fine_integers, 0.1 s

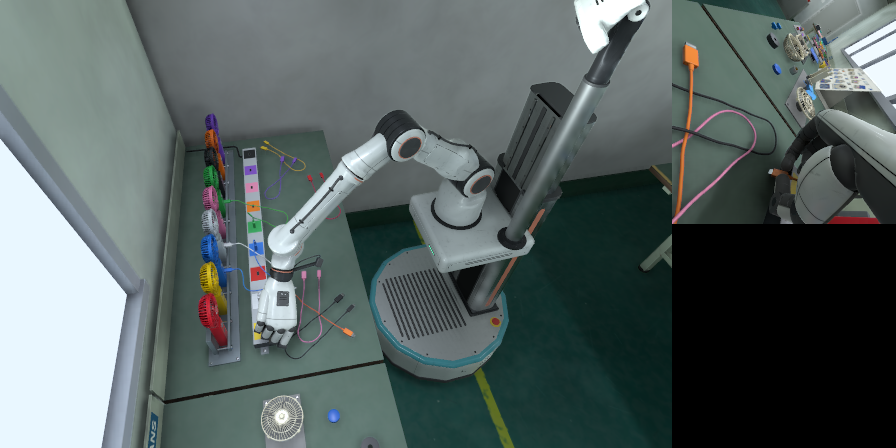R 731 248 18, 37 2 -93, 5 100 4, 0, tips 25 51 154, 26 80 156, 10 62 98, -14 58 88, -31 57 79. Base. Camera 669 787 1137, -15 -62 -77, -97 24 -1
73098,24826,1780,849,27611,444,0,2468,5149,15438,2588,7981,15630,954,6184,9833,-1441,5782,8797,-3063,5660,7933,0,0,0

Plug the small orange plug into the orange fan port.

73148,24782,1535,863,27612,441,58,2480,5307,15402,2587,7828,15599,947,6181,9818,-1416,5765,8810,-2987,5666,7994,6,6,2
